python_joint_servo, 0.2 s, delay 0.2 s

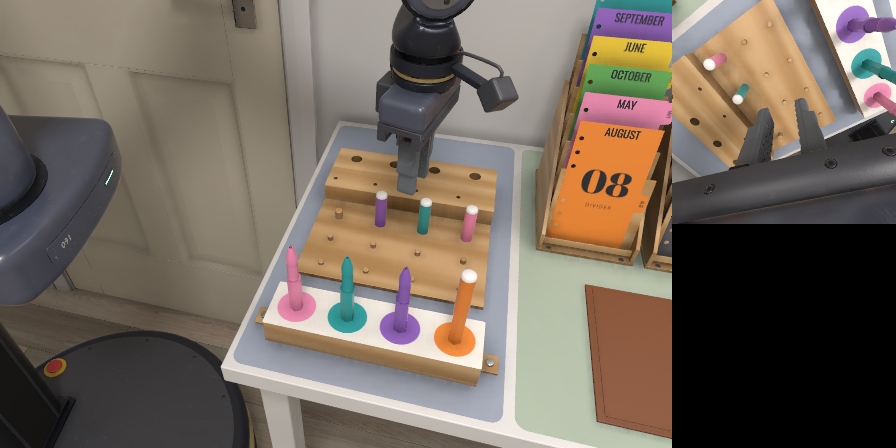R joints -6 47 75 0 58 30, 570 55 156, 0 0 -100, -40 -91 1, 25. Torso joints 545. Base. Camera 535 -436 537, -8 72 -69, 100 10 -2
arm.servo_j([-0.109, 0.818, 1.317, -0.005, 1.009, 0.527])
arm.gripper.move(0.025)
torso.move(0.545)
base.move(0.000, 0.000, 0.000)

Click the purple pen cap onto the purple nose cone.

arm.servo_j([-0.243, 0.866, 1.400, -0.001, 0.875, 0.489])
